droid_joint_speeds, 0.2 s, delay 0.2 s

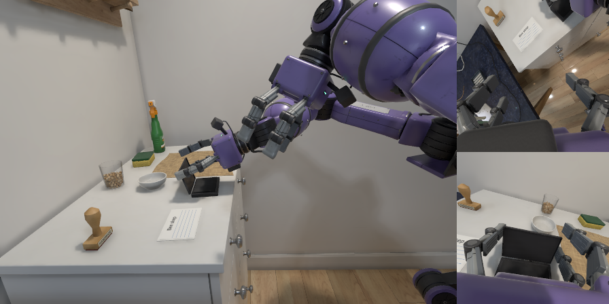R joints 147 67 -94 95 -145 54 83, 922 -88 69, 94 6 -33, 7 -100 0, 108. L joints 157 69 -68 101 -94 107 -144, 694 109 168, 51 9 -85, -37 -87 -32, 128. Torso joints 95. Camera 717 604 318, 10 -95 -29, -99 -8 -8

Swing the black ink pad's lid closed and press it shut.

[0.54, -0.09, -0.91, 0.11, -0.43, -0.04, 0.85, 0.25, -0.01, 0.00, 0.00, 0.00, 0.00, 0.00, 0.00, 0.00, 0.001]
